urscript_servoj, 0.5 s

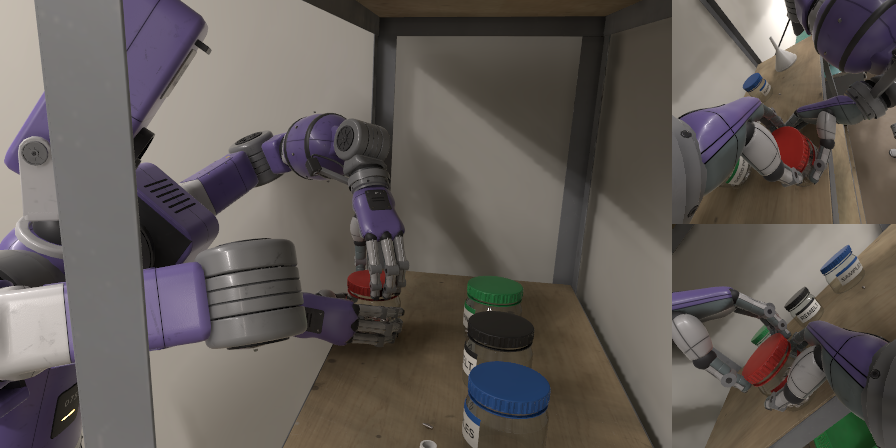R joints 125 -9 -110 118 -164 99 20, 417 225 42, 52 83 -21, 85 -53 0, 76, tips 15 2 125, 21 93 126, 4 94 125, -13 93 122. L joints -16 109 57 114 126 -66 -25, 412 222 86, 0 0 -100, -47 88 0, 71, tips 15 -4 125, 21 -89 125, 4 -91 125, -13 -87 122. Torso joints 463. Camera 531 -575 386, -20 94 -26, 98 22 2
servoj([2.1745, -0.1652, -1.9193, 2.0607, -2.8634, 1.7280, 0.3516]) # right
rq_move(53) # right
set_thumb([0.015, 0.002, 0.125]) # right
set_index([0.021, 0.093, 0.126]) # right
set_middle([0.004, 0.094, 0.125]) # right
set_ring([-0.013, 0.093, 0.122]) # right
servoj([-0.2721, 1.8994, 0.9967, 1.9820, 2.1963, -1.1480, -0.4285]) # left
rq_move(66) # left
set_thumb([0.015, -0.004, 0.125]) # left
set_index([0.021, -0.089, 0.125]) # left
set_middle([0.004, -0.091, 0.125]) # left
set_ring([-0.013, -0.087, 0.122]) # left
set_torso([0.463])

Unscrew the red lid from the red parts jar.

servoj([2.1777, -0.1651, -1.9146, 2.0618, -2.8601, 1.7311, 0.3501]) # right
rq_move(93) # right
set_thumb([0.016, 0.039, 0.122]) # right
set_index([0.020, 0.072, 0.126]) # right
set_middle([0.004, 0.085, 0.125]) # right
set_ring([-0.013, 0.086, 0.122]) # right
servoj([-0.1446, 1.8772, 0.9385, 2.1536, 1.8666, -1.1073, 0.2303]) # left
rq_move(106) # left
set_thumb([0.016, -0.028, 0.123]) # left
set_index([0.021, -0.075, 0.125]) # left
set_middle([0.004, -0.082, 0.124]) # left
set_ring([-0.012, -0.084, 0.122]) # left
set_torso([0.462])
